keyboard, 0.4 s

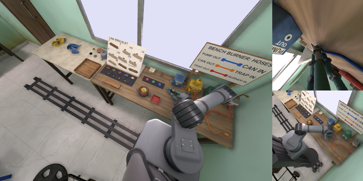R 334 852 465, -48 42 77, 22 91 -36, 19. Base. Head 28 62. Camera 873, 0 88 47, 100 0 0

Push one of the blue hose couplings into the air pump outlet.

> a1 w1 x19
